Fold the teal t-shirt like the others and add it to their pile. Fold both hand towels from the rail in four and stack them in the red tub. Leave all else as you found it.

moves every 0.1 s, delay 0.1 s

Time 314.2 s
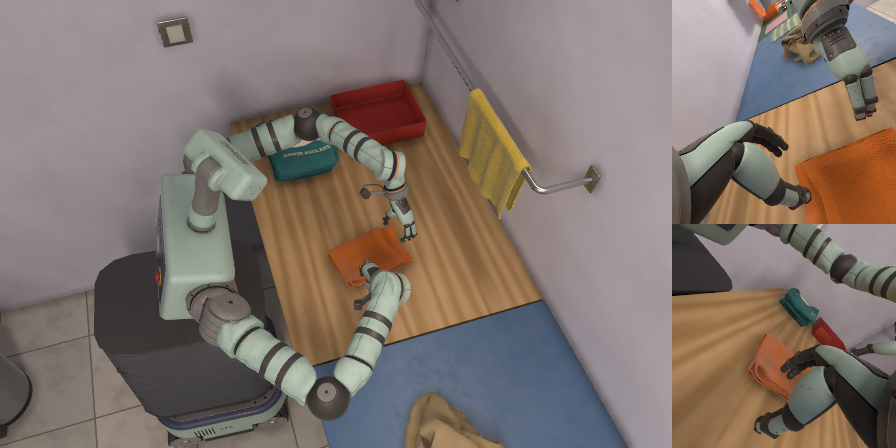C555 R520844442497600508478491597061t512502604i518576605m503576605e492807354 L538830476481598505427482566053t513493605i518428605m504428605e479794541

R507480495503513499500t500502500i500498500 L483500501500487492500
R507480495504514500500t500506500i500496500m500498500 L484501501501487493500
R508480495504514500500t500500501i500499500m500498500 L484501500501487493500i500499500
R509480495503513499500t500499500 L484501499500487493500
R508479496503513499500t500499500m500498500 L484501499500487493500
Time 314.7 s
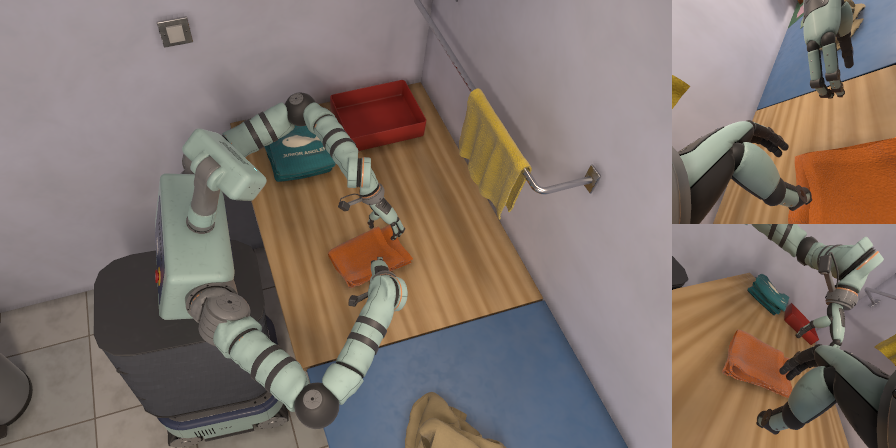C555 R525833439501599515504485599054t513507605i518572605m503574605e486802349 L529831476495600503411494545053t513494605i518428605m504428605e474789550

R508479497504514500500 L484502499501487493500e496487500
R509479497504514500500t500501500i500499500 L484503498501487493500m500499500
R509478497505513498500t500503500i500497500m500499500e494488497 L485503496501487495500
R509477497506513497500t500508500i500493500m500497500e493489496 L484503495501488497500
R510477497507513496500t500502500i500498500m500499500 L483505495501489498500
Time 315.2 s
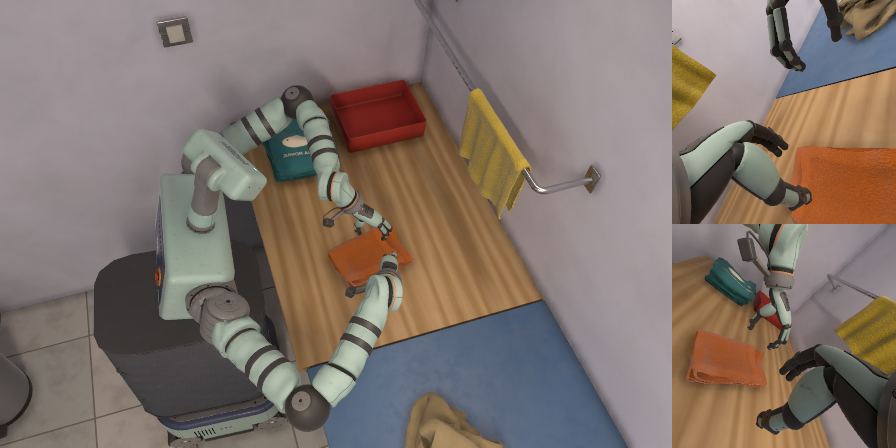C555 R530822437507597522528476593052t513507605i518571605m503572605e482796346 L522833475506600504403505522054t513494605i518427605m504427605e472782549

R511476498507513495500t500508500i500495500m500496500 L482508494501489498500t500501500
R511475499507513495500t500498500i500503500m500499500 L482509493501489499500
R511475499508513495500i500502500 L482510492501489499500
R512475499508513495500 L482510493501489499500
R512476500508513495500t500499500i500501500 L483510494502489499500i500499500
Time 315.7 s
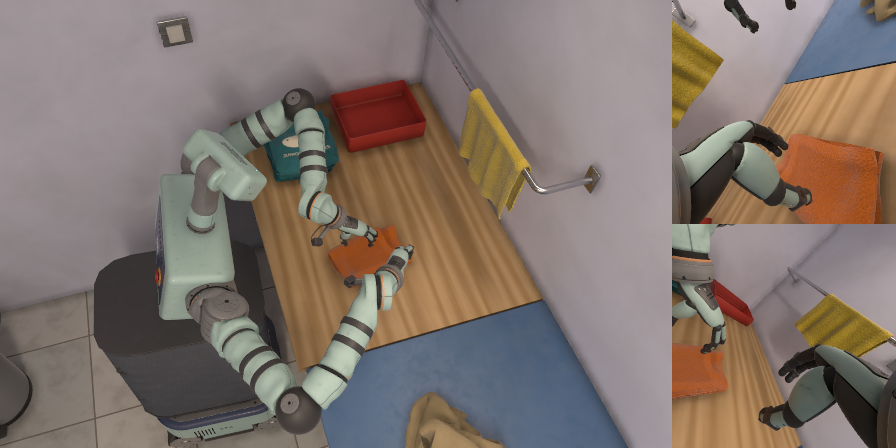C555 R538809436522592532548461579047t513510605i518569605m504569605e478792343 L512839471508599508400508501055t513494605i518427605m504427605e474777540

R511476501507513495500i500499500 L486511495502489499500
R511476501507513495500i500499500 L488511495501489499500
R510477502507512495500t500505500i500497500m500498500 L490509497501490499500
R509477504507511494500t500501500i500499500m500499500 L493509498501492499500
R508478505506511493500t500505500i500497500m500498500 L495508499500495499500
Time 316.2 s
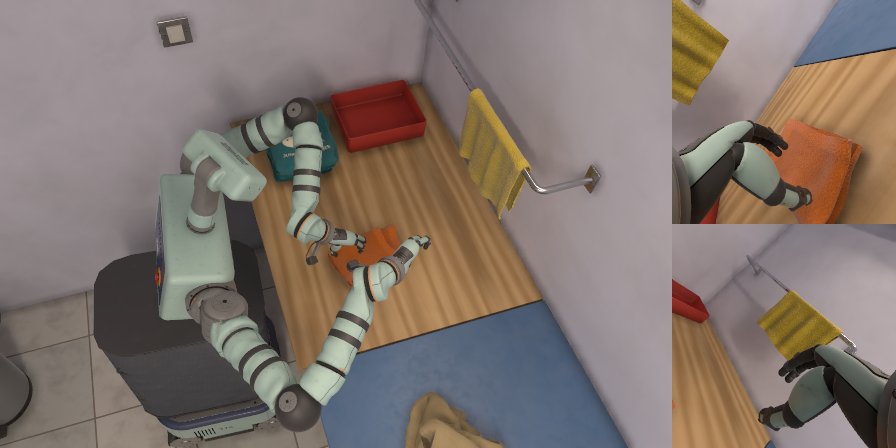C555 R545796436539584537560446559045t513511605i518568605m504569605e478790344 L506846469508599512402510481055t513495605i518427605m504427605e475773527

R508479505505510493500t500499500i500501500m500499500 L496508500500498500500
R508480505504509493500i500501500 L497507500500499500500
R507479505504509493500i500501500 L497507500500498500500
R507479505505510493500 L497507500500498500500
R507481506505510493500t500500499i500499500 L497507500
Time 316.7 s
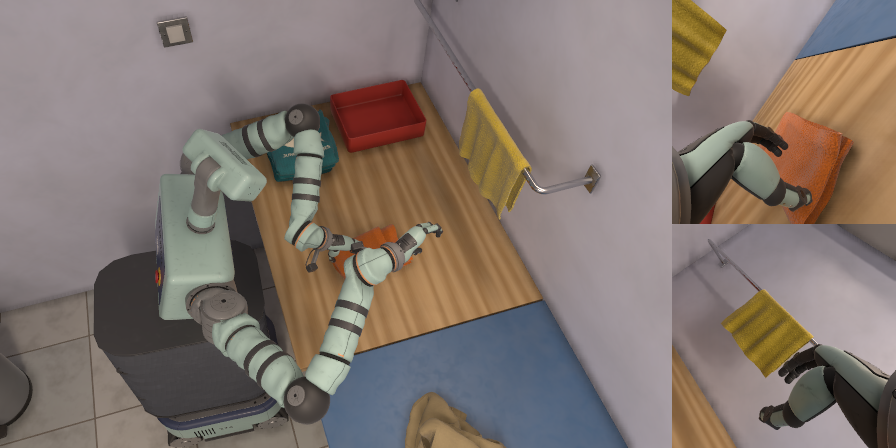C555 R551785438556575536562434542044t512511605i518568605m504568605e482789347 L505851468508599513403511476055t513495605i518427605m504427605e476774523

R507481507504509493500 L497507500500499500500
R506481508504509492500t500501500 L498507501500498500500
R505481508504509492500m500499500e513499515 L498506501500498500500
R505483507504509493500 L498506500500498500500
R502489505
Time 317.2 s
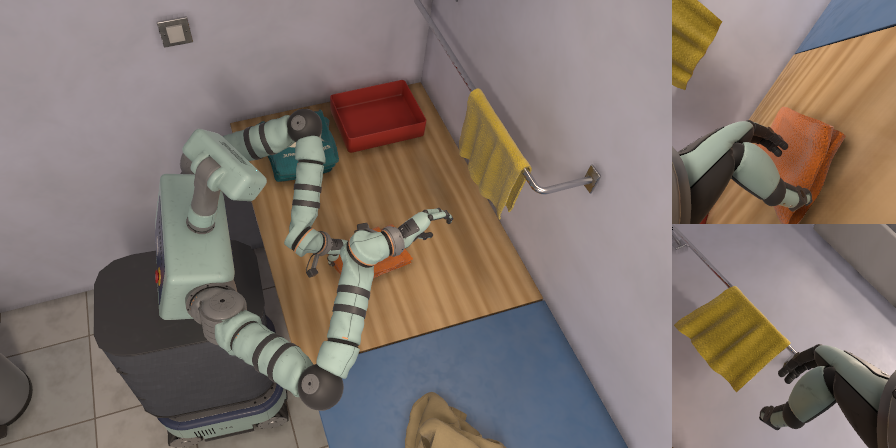C555 R556775441571564530558423526043t513512604i518567605m504567605e488790354 L504855468507599513404510473055t513495605i518427605m504427605e478776520

R499496503501502499500
hold
hold
L498503499
L497507498
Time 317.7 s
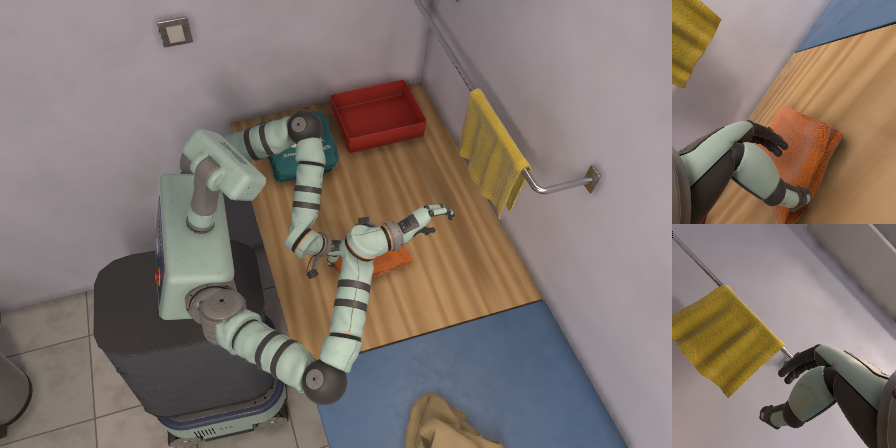C555 R556773442573561529557421522043t513512605i518567605m504567605e491789357 L504856468507599513404511473055t513495605i518427605m504427605e478776519

R499499500 L497508498
L498507499
L498505500
L498504501
L499503501
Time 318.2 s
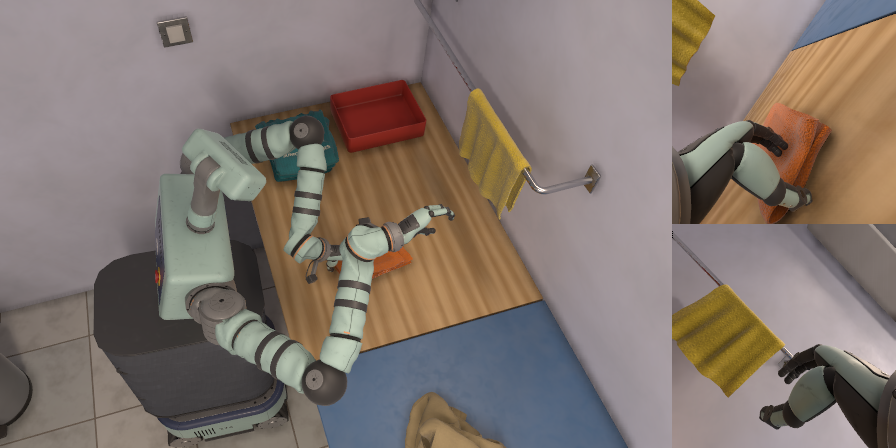C555 R557773442573562529557421522043t513512605i518567605m504567605e490790356 L503861467507599513404511473055t513495605i518426605m504427605e479779517

L499503500
hold
Li500501501
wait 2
Lt500499500
Lt500493500i500505500m500503500
Lt500498500i500501500m500502500
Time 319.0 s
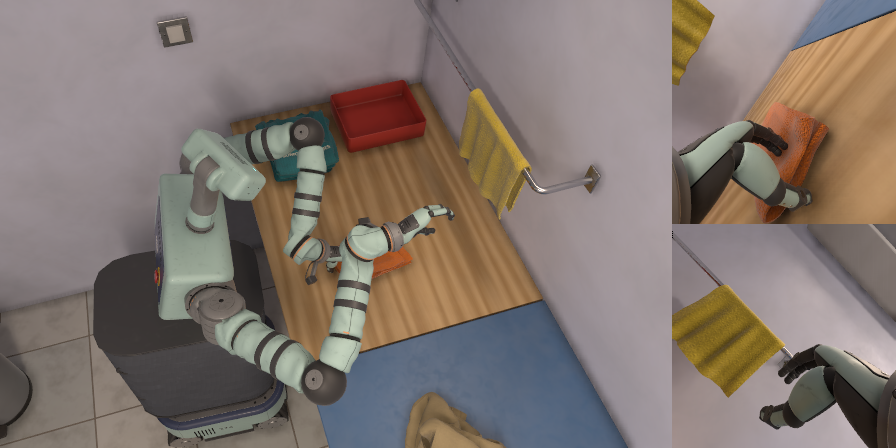C555 R556773442573562529557421522043t513512605i518567605m504567605e490790357 L503862467508599513404511473056t513495605i517426606m503426605e479780516

Lt500497500i500501500
Lt501489499i500509500m500506500
Lt500500499i501500500m500500501
Lt500494499i500505500m500503500
Lt499502500i500502500
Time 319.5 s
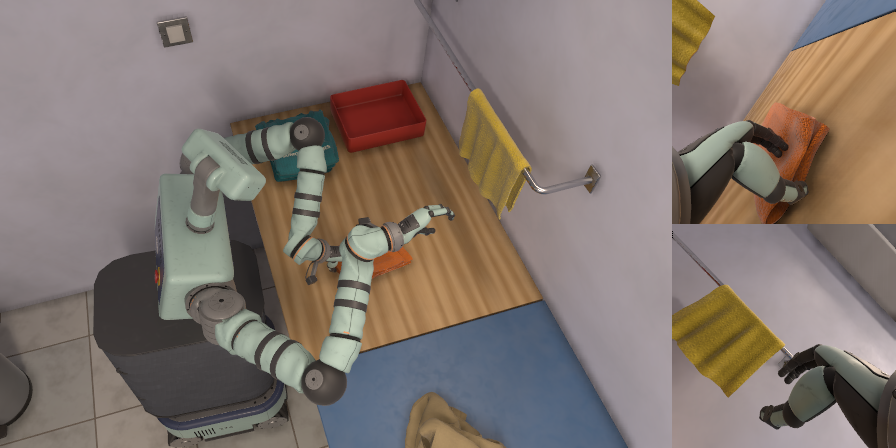C555 R556773442573562529557421522043t513512605i518567605m504567605e490790357 L503862467508599514404511473045t513486604i517428605m503428605e479780516

Li500505500m500505500
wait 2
Li500502500m500501500
L498501501t501490499i500507500m500503499
Lt501481497i500513499m500507499
Lt502476494i500517498m501509498
Lt501484496m501509499
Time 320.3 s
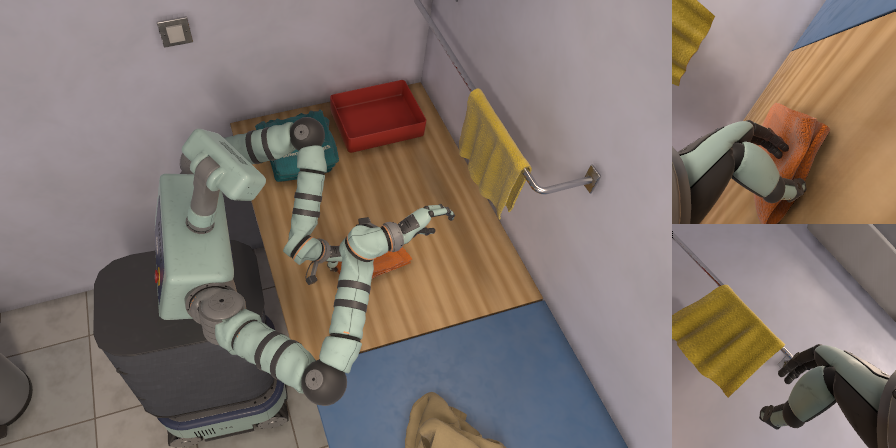C555 R556773442573562529557421522043t513512605i518567605m504567605e490790356 L503862467508599514404511473037t513480604i517431605m503431605e479780516

L498501501t501488497i500514498m500509499
Lt500498500i500508499m500506500
Lt501491498i500513498m500508499
Lt500493498i500511498
Lt501489496i500514497m500508498
Lt501488495i500515496m500508498
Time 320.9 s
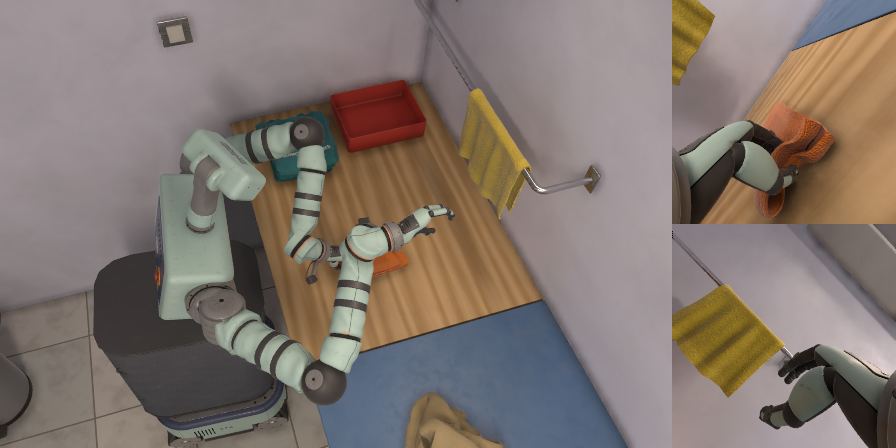C555 R556773442573562529557421522043t513512605i518567605m504567605e490790356 L503861467508599513404511473014t514467601i517440605m503440604e479780517

Lm500508498
Lt501488495
Lt501487495i500514496m501508498
Li500515496
hold
Lm500509498
hold
Lt501486495i500515496
Lt501486494
Li500515495m501509497
Lt501485493
hold
Lm500509497
L498500501i499514496
L499497501
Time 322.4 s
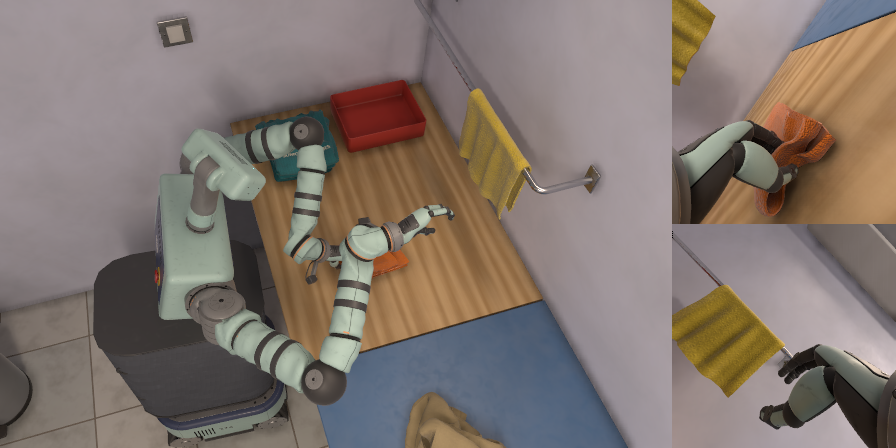C555 R556773442573562529557421522043t513512605i518567605m504567605e490790357 L503861467508599513404511473009t514466602i518444604m504443605e479779517

L500493501i499514496
L500490502t501484493
L500489502m500508497
L501488502i500513496e500498509
L502486503
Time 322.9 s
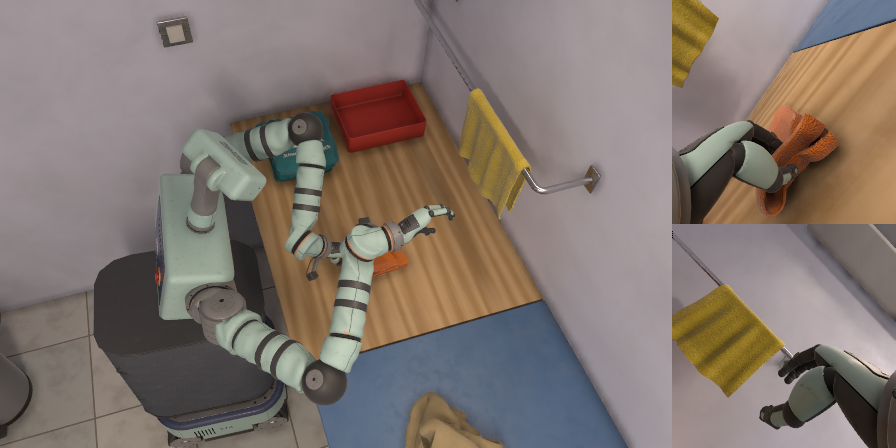C555 R556773442573562529557421522043t513512605i518567605m504567605e490790357 L504857467507599513404511473008t514466602i517446605m503445605e478777518

L503486503i500514495m501508497
L503485502
L503485502
L503484503500500499500t501483492
L505483504
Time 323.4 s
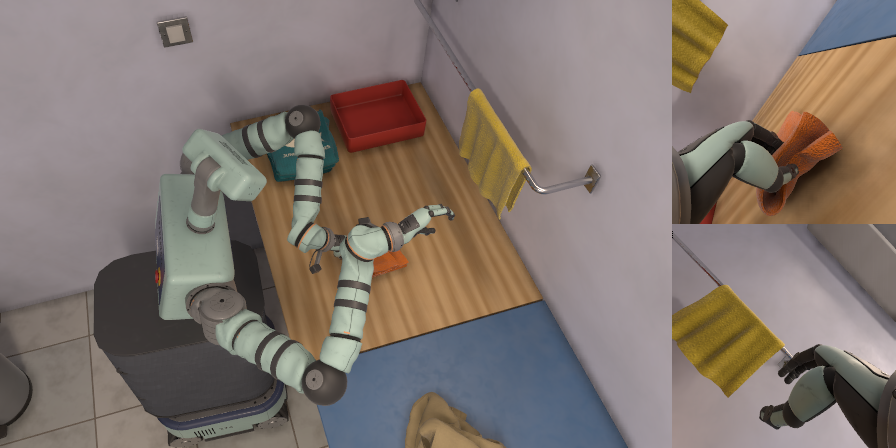C555 R556773442573561529557421522043t513512605i518567605m504567605e490790356 L506850468507599513404511473007t515466602i518446605m504445605e476774522

L506482504500500499500
L506481505
L507481505501500499500
L508480505501500498500
L508480506
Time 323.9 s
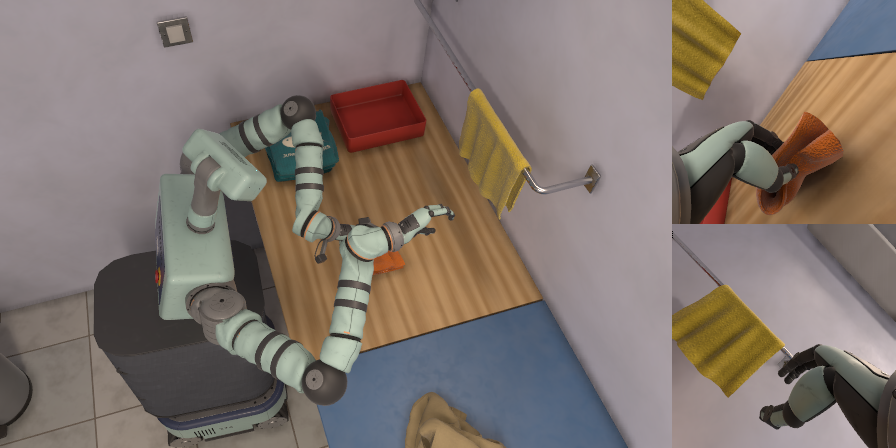C555 R556773442573562529557421522043t513512605i518567605m504567605e491790356 L511840471509599514404512473007t515466602i518446605m504445605e474769525

L509481507500500499500t501483493
L510482507500501498500
L510482507
L511482508501500498500t501483492i499514495m500509497
L512482510501500497500
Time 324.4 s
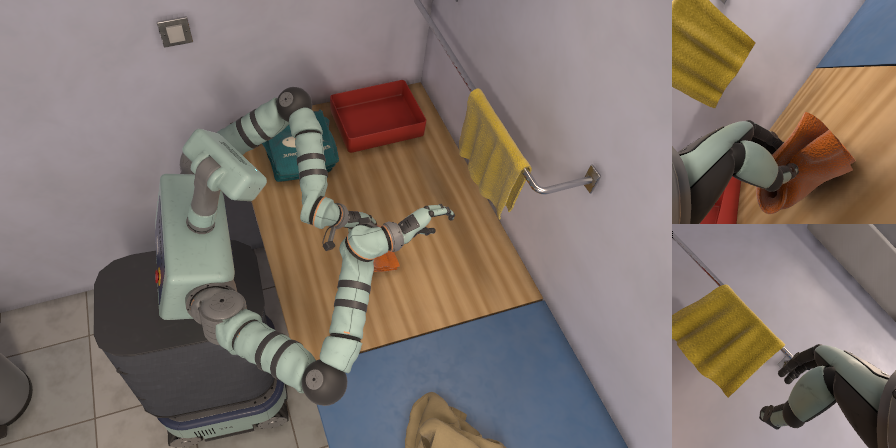C555 R557773442573562529557421522043t513512605i518567605m504567605e490790356 L517830474511598514405515474007t515465603i518446605m504445605e471767530

L514482511501501497500
L514482511i499515495
L513482512500501498500
L512483512500501497500
L511483512501501497500e499504510
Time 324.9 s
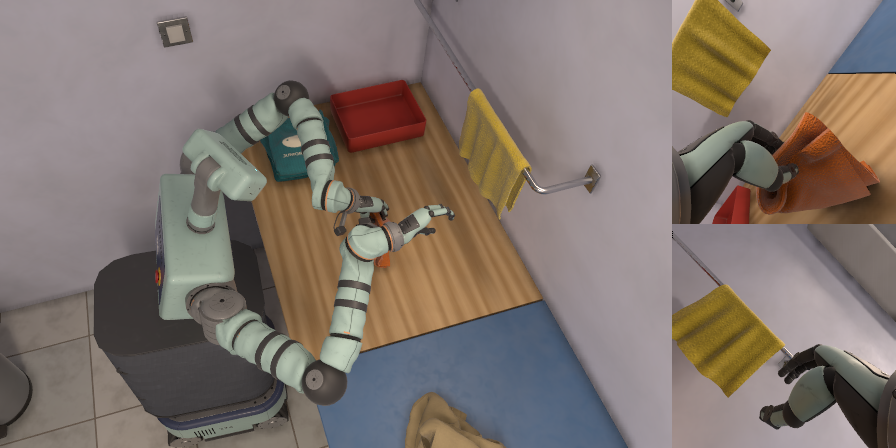C555 R557773442573562529557421522043t513512605i518567605m504567605e490790356 L525821480515598515405519476007t515465603i518446605m503446605e469766535

L508484511t501482492m500509496e500505509
L507484511501500498500
L506484511501501497500
L505484512501501497500
L505485513501501498500
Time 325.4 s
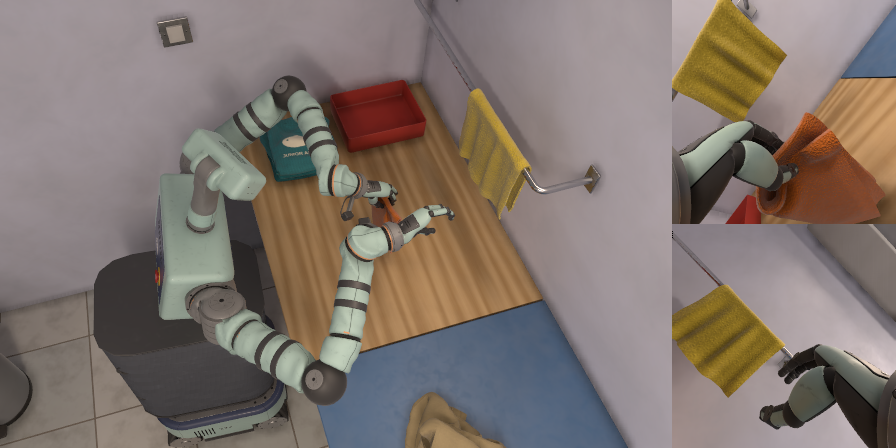C555 R556773442573562529557421522043t513512605i518567605m504567605e490789356 L530813486519597516405523477007t515465603i518446605m503446605e468766541

L504485514501501498500
L503485514501500498500
L502485514501500498500i499516494m501510496
L501485514501501498500
L500488511501501498500
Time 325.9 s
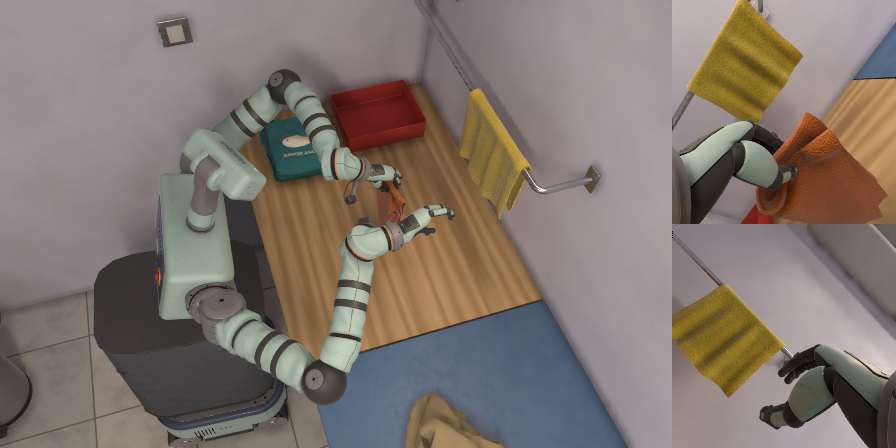C555 R556773442573562529557421522043t513512605i518567605m504567605e490789356 L533805493523596517406526479007t515465603i519446605m503446606e465766546

hold
Li498516494
hold
hold
hold
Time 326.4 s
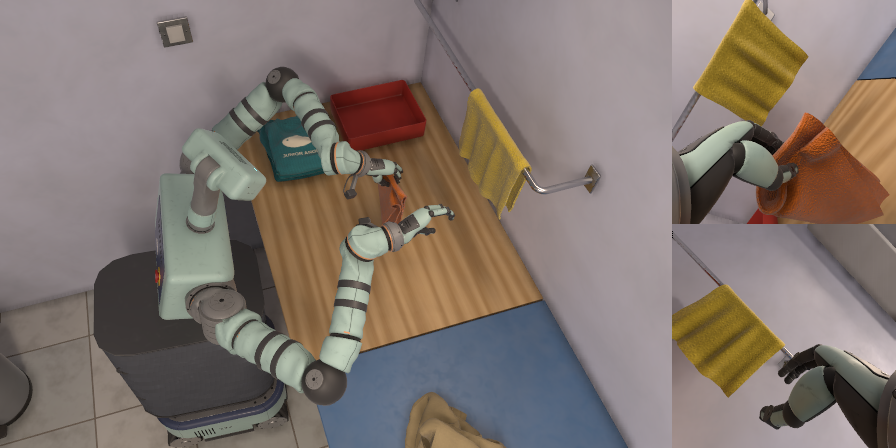C555 R557774442573562529557421522043t513512605i518567605m504567605e490789356 L533803495524595518406527480007t515465603i518446605m503446606e463765548

hold
hold
hold
hold
hold
